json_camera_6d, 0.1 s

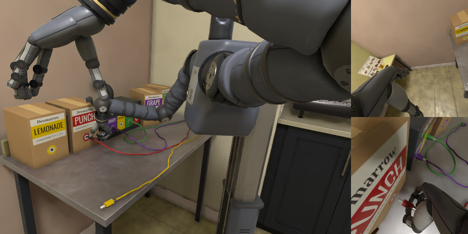R -410 119 1064, -56 83 4, 36 20 91, 6, tips 18 32 107, 18 60 108, 7 45 62, -10 43 56, -22 42 51. L -182 -42 360, -8 95 30, 99 5 10, 96, tips 15 12 123, 21 -106 124, 4 -106 125, -13 -107 122, -28 -104 102. Base. Camera 523, 8 -95 -30
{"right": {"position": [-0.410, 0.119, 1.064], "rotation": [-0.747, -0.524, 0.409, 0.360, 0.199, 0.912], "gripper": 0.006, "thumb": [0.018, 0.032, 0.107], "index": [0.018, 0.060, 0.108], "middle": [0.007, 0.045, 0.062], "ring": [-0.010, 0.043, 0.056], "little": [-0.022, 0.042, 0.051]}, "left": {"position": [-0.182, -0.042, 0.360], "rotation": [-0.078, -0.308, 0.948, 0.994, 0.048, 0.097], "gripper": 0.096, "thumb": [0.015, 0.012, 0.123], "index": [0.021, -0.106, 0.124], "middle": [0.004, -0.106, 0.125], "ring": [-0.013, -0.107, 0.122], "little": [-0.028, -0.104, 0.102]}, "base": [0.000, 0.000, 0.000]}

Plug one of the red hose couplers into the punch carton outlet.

{"right": {"position": [-0.420, 0.118, 1.070], "rotation": [-0.764, -0.515, 0.388, 0.347, 0.177, 0.921], "gripper": 0.000, "thumb": [0.018, 0.043, 0.101], "index": [0.020, 0.048, 0.102], "middle": [0.007, 0.045, 0.062], "ring": [-0.010, 0.043, 0.056], "little": [-0.022, 0.042, 0.051]}, "left": {"position": [-0.182, -0.042, 0.359], "rotation": [-0.077, -0.309, 0.948, 0.994, 0.048, 0.097], "gripper": 0.096, "thumb": [0.015, 0.012, 0.123], "index": [0.021, -0.106, 0.124], "middle": [0.004, -0.106, 0.125], "ring": [-0.013, -0.107, 0.122], "little": [-0.028, -0.104, 0.102]}, "base": [0.000, 0.000, 0.000]}
